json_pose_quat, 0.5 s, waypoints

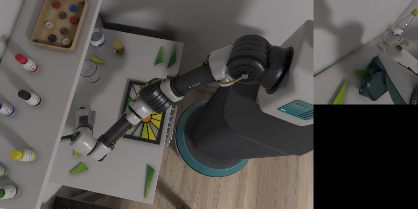R 292 -672 1, 2 -15 -99, -87 -49 5, 11, tips 17 28 106, 18 64 108, 6 43 74, -10 40 66, -21 39 60. Base. Camera 343 -302 1038, -23 -10 -97, -38 92 -1
{"arm": {"position": [0.292, -0.672, 0.001], "rotation": [0.058, 0.861, -0.503, 0.048], "gripper": 0.011, "thumb": [0.017, 0.028, 0.106], "index": [0.018, 0.064, 0.108], "middle": [0.006, 0.043, 0.074], "ring": [-0.010, 0.040, 0.066], "little": [-0.021, 0.039, 0.060]}, "base": [0.000, 0.000, 0.000]}

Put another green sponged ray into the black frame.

{"arm": {"position": [0.292, -0.673, 0.001], "gripper": 0.000, "thumb": [0.018, 0.033, 0.105], "index": [0.019, 0.057, 0.105], "middle": [0.006, 0.043, 0.069], "ring": [-0.010, 0.040, 0.061], "little": [-0.020, 0.040, 0.055]}}
